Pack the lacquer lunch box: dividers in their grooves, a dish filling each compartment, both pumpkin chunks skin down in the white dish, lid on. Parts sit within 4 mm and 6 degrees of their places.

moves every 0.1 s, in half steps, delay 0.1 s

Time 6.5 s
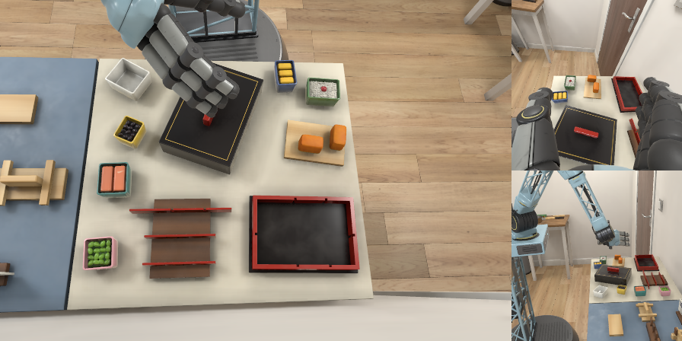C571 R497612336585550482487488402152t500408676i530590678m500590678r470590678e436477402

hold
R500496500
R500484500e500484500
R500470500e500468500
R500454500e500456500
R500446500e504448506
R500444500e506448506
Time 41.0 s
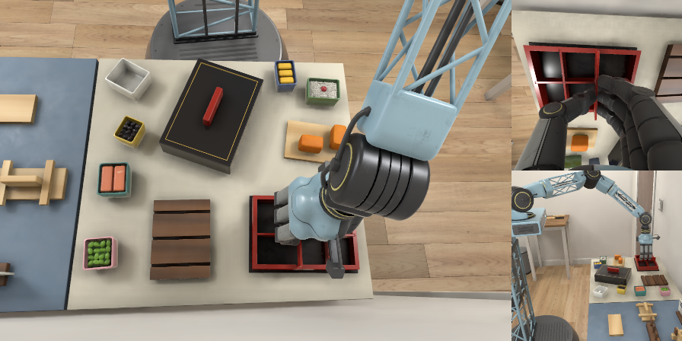C571 R533658278490599500401490502000t500488675i530509678m500510677r470510678e560522370

R500504502t500519491r500489495
R500504500
R500504500
R500504500
R500504500
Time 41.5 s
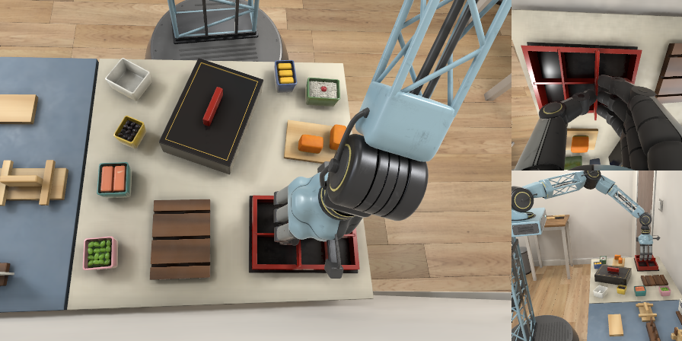C571 R533659278490599500401490503000t500488675i530509678m500510677r470510678e560522369

R500504500
R500504500
R500504500
R500506500
R500506500
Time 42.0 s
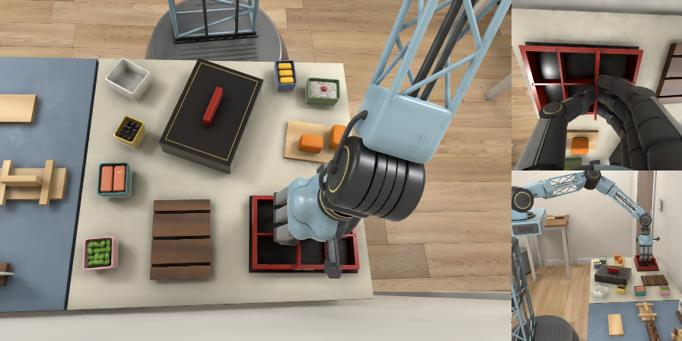C571 R533661278490599500401490503000t500488675i530509678m500510677r470510678e560523369

hold
hold
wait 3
R498504500
R498506500
R498508500
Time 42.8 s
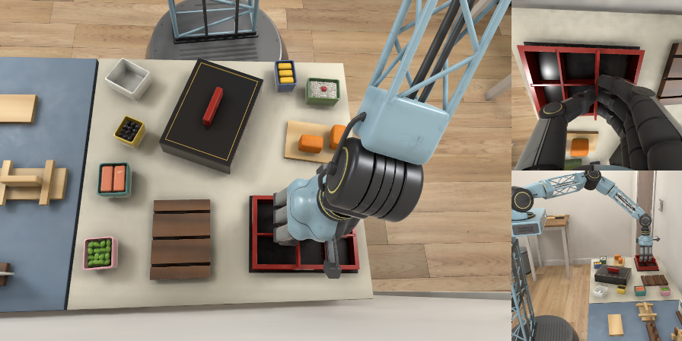C571 R533662278490599500401490503000t500488675i530509678m500510677r470510678e560524369

R498506500
R498506500
R498506500
R498508500
R498512500e506520500
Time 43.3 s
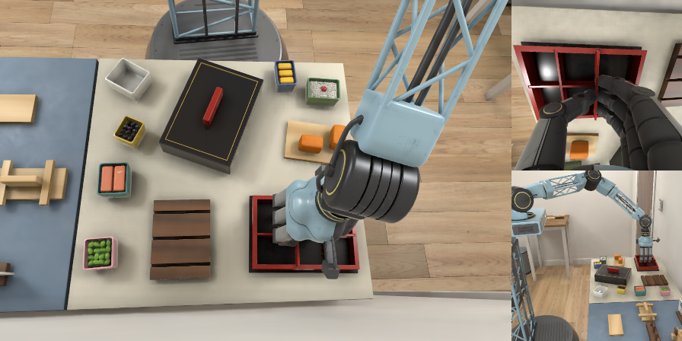C571 R533663278490599500401490502000t500488675i530509678m500510677r470510678e560525368

R498512500e506520500
R498512500e502512500
R498508500e496504496
R498506500
hold
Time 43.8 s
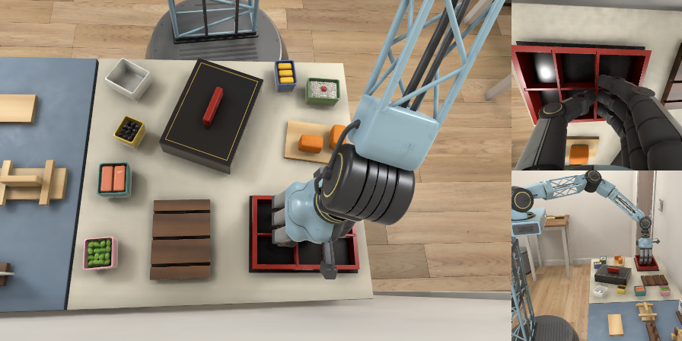C571 R533666278490599500401490503000t500488675i530509678m500509677r470510678e560528368

hold
R498502500i500488494
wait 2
Rt500510496i500494498m500495498r500495498
R498500500t500501500i500500501m500500501r500499500
Rt500499500i500501500m500501500r500501500
hold
Rt500500499i500501499m500501499r500501499
Rt500500499i500502500m500502500r500501500
Rt500496499i500505500m500505500r500505500
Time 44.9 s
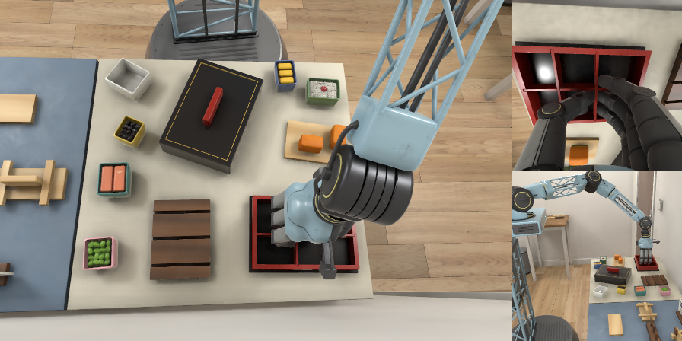C571 R533666278490599500401490503002t500485675i530510678m500511677r470511677e560528368

Rt500494500i500507500m500505500r500506500
Rt500493500m500505500r500505500
Rt500497501m500503501
Rr500501501
Rt500501501
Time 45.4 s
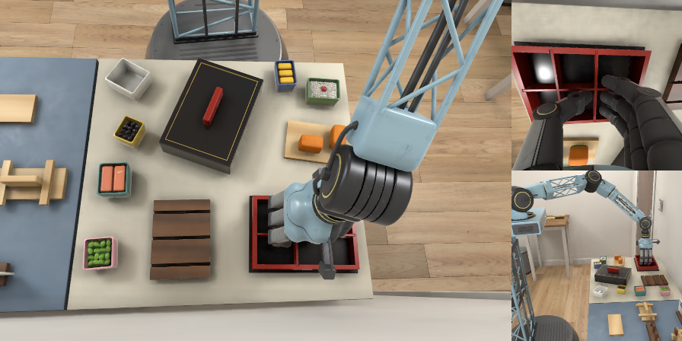C571 R533666278490599500401490503014t500480676i530517678m500517678r470517678e560528368

hold
Rt500501500
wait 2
R500488500
R498474502t500499500i500502501m500502500r500502500
R485452509498494502500t500495500i500505501m500505500r500505500
R471442518496488502500t500492500i500509500m500509500r500509500
R448446530490474501500t500489500i500511500m500511500r500511500
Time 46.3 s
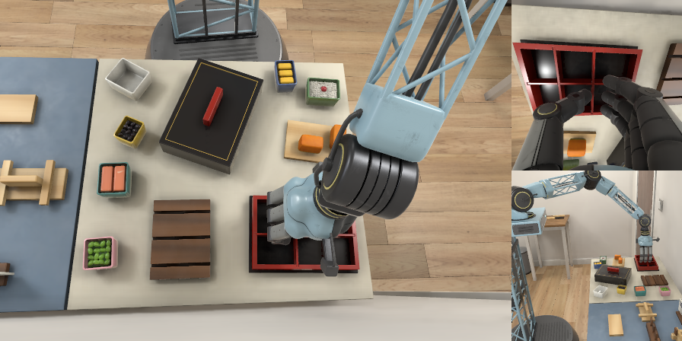C571 R530658280489599497401489499022t500477676i530522678m500522678r470521678e561519370

R429460543486462503500t500488500i500512500m500512500r500512500
R424474546484458503500t500488500i500512500m500512500r500512500
R439486539486464501500t500488500i500511500m500511500r500511500
R450494530490470499500e435432485
R454498529492474499500e421440480
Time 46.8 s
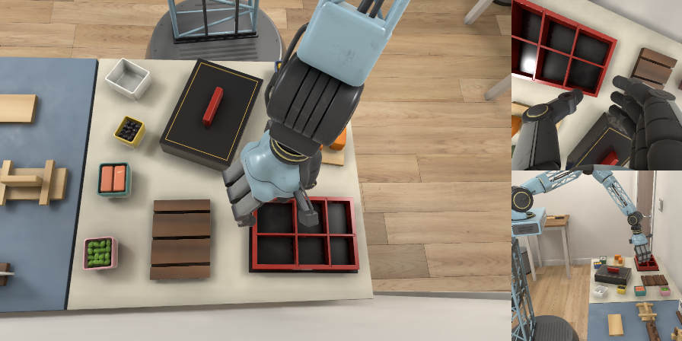C571 R514652289492598482406486469054t500461676i530538678m500538678r470538678e549496370

R454498529490474499500e402440474
R458498527490476499500
R466500519494482500500
R479500514496488498500
R483502513496490498500
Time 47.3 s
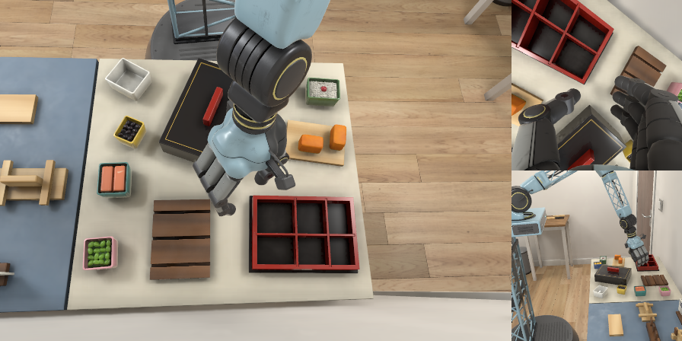C571 R506652295496596474413484454058t500459676i530539678m500539678r470539678e524483364

R481498511496490498500
R479500512498488498500
R483502513498488498500
R481500513496488498500
R479500512496490498500e368496492
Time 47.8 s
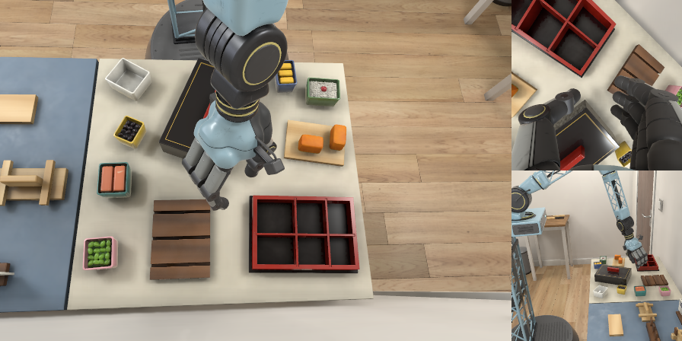C571 R501652298499596470418483446058t500459676i530539678m500539678r470539678e499479360

R479498510496490496500e374500496
R483500513496490496500e390504500
R483500511496488498500e404506503
R481500511496488498500e409508505
R475500514496486496500e399512508
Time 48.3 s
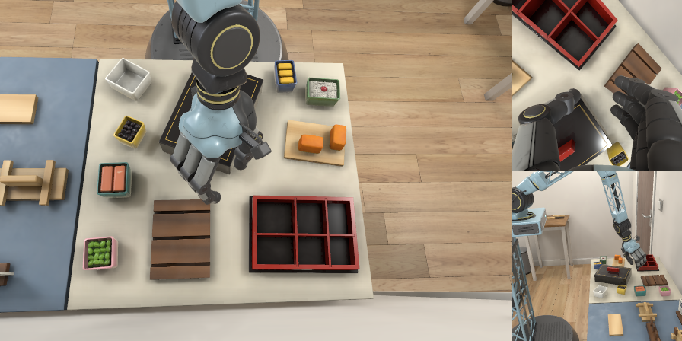C571 R496652300504594467423482439058t500458676i530539678m500539678r470539678e472480360

R471500518494482496500e385514515
R464500521492480493500e376518521
R462500521492480493500e380520527
R464498521492480493500e387522529
R464500523492480493500
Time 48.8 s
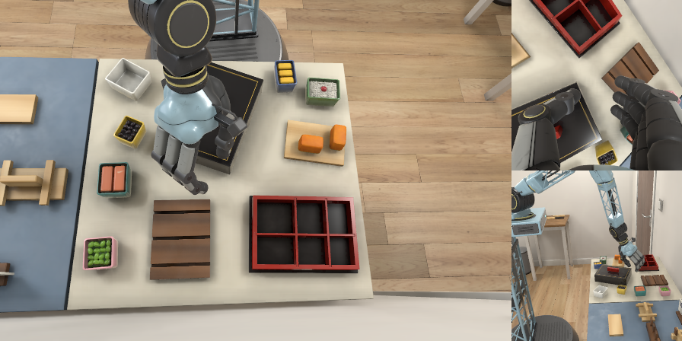C571 R488651305513592463433480428058t500458676i530539678m500539678r470539678e445484366

R462500521492478493500
R456500525492474493500
R452500528491472491500
R446498530491470489500
R446500530491470489500
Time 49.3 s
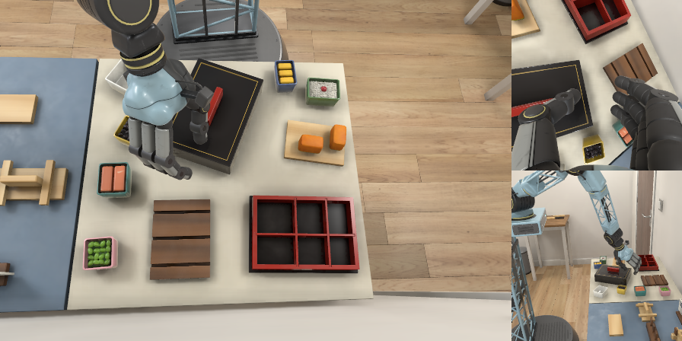C571 R477651311527588461450478416058t500458676i530539678m500539678r470539678e417490378

R443502532491468489500
R441502534491464487500
R433502537491462485500
R431504537491462485500e405552589
R427510541493464485500
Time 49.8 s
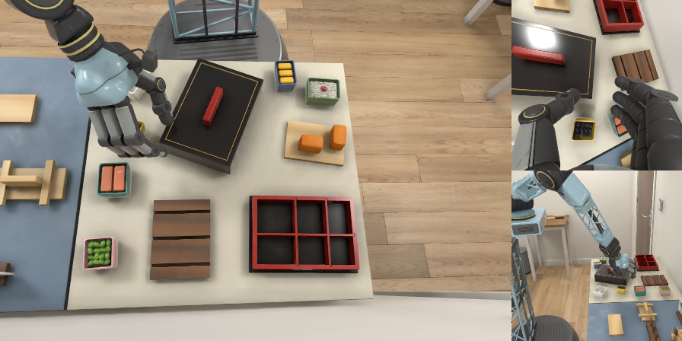C571 R462651320546582466476475406058t500458676i530539678m500539678r470539678e391501398

R425516540495466486500
R441524534497476490500
R467526517
R492518505
R500508500500500500500
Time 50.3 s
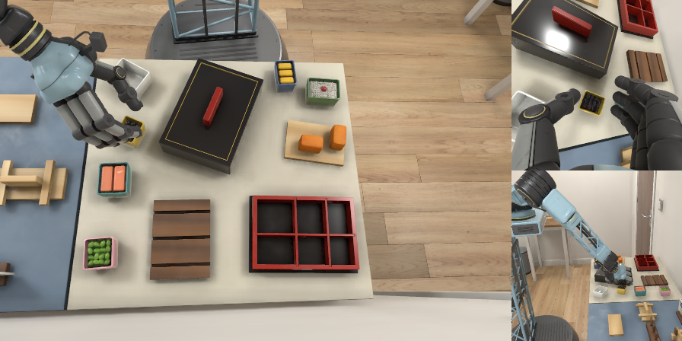C571 R450656327557577473491473404058t500458676i530539678m500539678r470539678e381511409

R500500500
hold
hold
hold
R500512498
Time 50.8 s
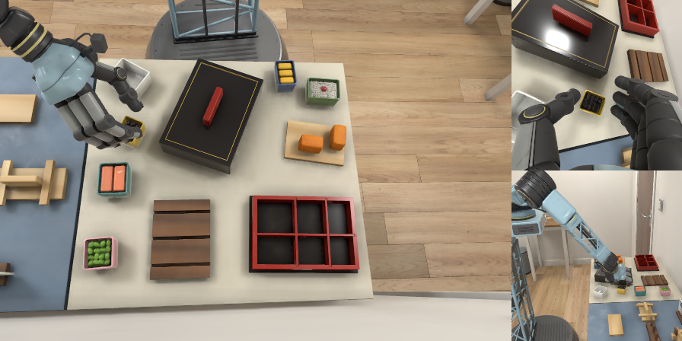C571 R450656327557577472491473404058t500458676i530539678m500539678r470539678e381512409

R500524498500498502500
R502532498
R500530498t500502500i500498500m500498500r500498500
R500520500t500506500i500494500m500494500r500494500
R500508500t500509500i500491500m500491500r500491500
